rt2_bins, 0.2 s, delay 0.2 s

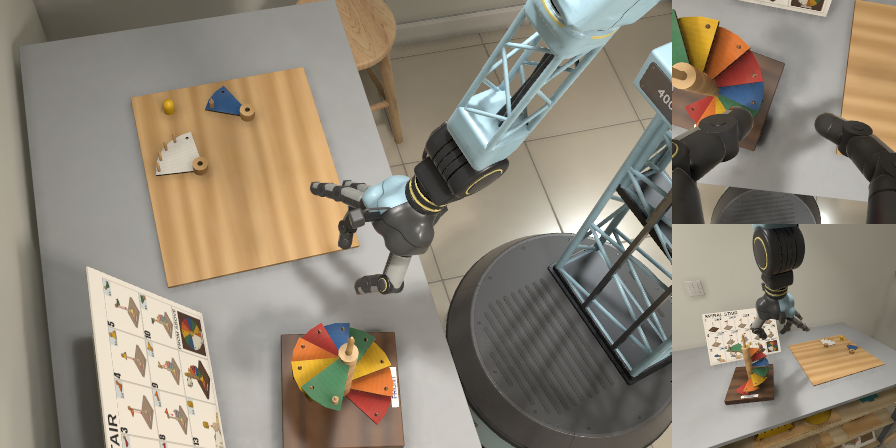R 636 -104 276, 44 -10 -89, -14 -99 4, 52, tips 0 -38 176, 30 123 158, 0 37 178, -30 124 157. Camera 987 345 1433, -27 -39 -88, -88 47 6

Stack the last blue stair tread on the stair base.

0 125 87 114 129 128 96 168 128 128 128 128 128 128 128 128 128 128 129 127
